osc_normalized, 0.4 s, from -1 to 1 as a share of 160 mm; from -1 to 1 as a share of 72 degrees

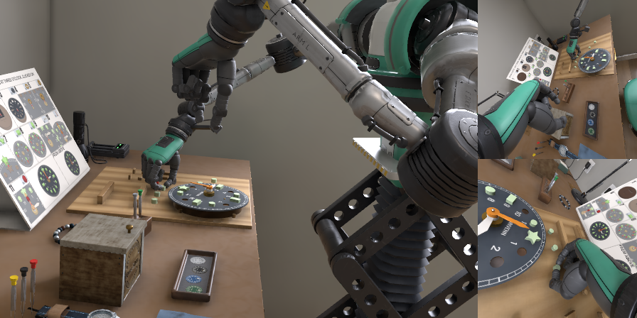R 507 -199 789, 1 1 -100, 60 80 1, 3, tips 18 33 107, 19 58 108, 7 43 74, -10 40 66, -21 39 60. L 401 231 1062, 0 0 -100, -57 82 0, 17, tips 15 -24 124, 15 -69 126, 7 -43 74, -10 -40 66, -21 -39 60. Base. Camera 386 1011 1206, -5 -97 -26, -99 3 10

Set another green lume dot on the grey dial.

[-0.003, 0.005, 0.037, 0.000, 0.000, -0.007, 1.00, 0.007, 0.049, -0.025, 0.014, -0.051, -0.033, 0.005, 0.001, -0.025, 0.000, 0.004, -0.022, 0.008, -0.003, -0.022, 0.000, 0.000, 0.000, 0.000, 0.000, 0.000, 0.63, 0.000, 0.000, 0.000, 0.000, 0.000, 0.000, 0.000, 0.000, 0.000, 0.000, 0.000, 0.000, 0.000, 0.000, 0.000, 0.000, 0.000, 0.000]
